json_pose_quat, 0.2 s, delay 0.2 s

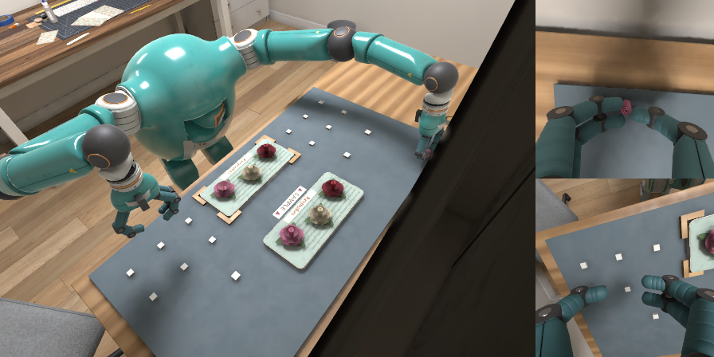R 467 -328 127, -1 -1 -100, 3 100 -1, 40, tips 0 -29 130, 12 28 130, -12 28 130. L 718 367 24, 14 4 -99, 18 -98 -1, 5, tips 0 14 130, 12 -10 131, -12 -6 130. Base. Camera 947 -353 715, -52 37 -77, 65 76 -7
{"right": {"position": [0.467, -0.328, 0.127], "rotation": [0.005, -0.017, -1.000, 0.005], "gripper": 0.040, "thumb": [0.000, -0.029, 0.130], "index": [0.012, 0.028, 0.130], "middle": [-0.012, 0.028, 0.130]}, "left": {"position": [0.718, 0.367, 0.024], "rotation": [0.012, -0.993, -0.088, -0.072], "gripper": 0.005, "thumb": [0.000, 0.014, 0.130], "index": [0.012, -0.010, 0.131], "middle": [-0.012, -0.006, 0.130]}, "base": [0.000, 0.000, 0.000]}

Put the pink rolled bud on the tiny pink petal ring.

{"right": {"gripper": 0.041, "thumb": [0.000, -0.029, 0.129]}, "left": {"position": [0.680, 0.304, 0.053], "gripper": 0.002, "thumb": [0.000, 0.013, 0.129], "index": [0.012, -0.007, 0.130]}}
